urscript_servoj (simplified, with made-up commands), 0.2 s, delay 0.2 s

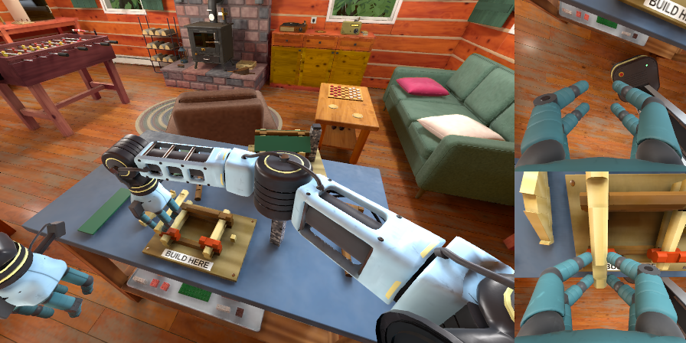R joints 84 -9 -85 48 -99 90 6, 527 76 100, 0 0 -100, -63 -78 0, 16, tips 19 -17 130, 19 15 131, -19 16 130, -19 -16 131. L joints 86 70 -84 128 -90 92 -54, 381 244 139, 0 0 -100, -37 -93 0, 31, tips 18 24 131, 19 -23 131, -19 -24 131, -19 24 131. Torso joints 664. Base. Head -23 42. Camera 131 -31 571, 68 -29 -67, -39 -92 0
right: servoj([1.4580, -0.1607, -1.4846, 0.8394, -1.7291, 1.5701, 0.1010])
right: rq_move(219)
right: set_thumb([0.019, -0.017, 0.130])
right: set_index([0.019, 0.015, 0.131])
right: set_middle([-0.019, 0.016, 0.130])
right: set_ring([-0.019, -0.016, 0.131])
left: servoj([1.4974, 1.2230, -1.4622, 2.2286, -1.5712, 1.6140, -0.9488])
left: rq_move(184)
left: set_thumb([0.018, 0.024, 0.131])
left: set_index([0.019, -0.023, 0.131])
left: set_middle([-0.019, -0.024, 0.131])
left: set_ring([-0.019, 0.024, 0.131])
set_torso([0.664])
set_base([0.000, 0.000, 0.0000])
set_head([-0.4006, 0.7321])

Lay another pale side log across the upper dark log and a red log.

right: servoj([1.4418, -0.1570, -1.4941, 0.8434, -1.7354, 1.5568, 0.1110])
right: rq_move(253)
right: set_thumb([0.019, -0.008, 0.127])
right: set_index([0.019, 0.002, 0.126])
right: set_middle([-0.019, 0.002, 0.125])
right: set_ring([-0.019, -0.002, 0.125])
left: rq_move(183)
left: set_index([0.019, -0.024, 0.131])
left: set_ring([-0.019, 0.025, 0.131])
set_base([0.000, 0.000, 0.0002])
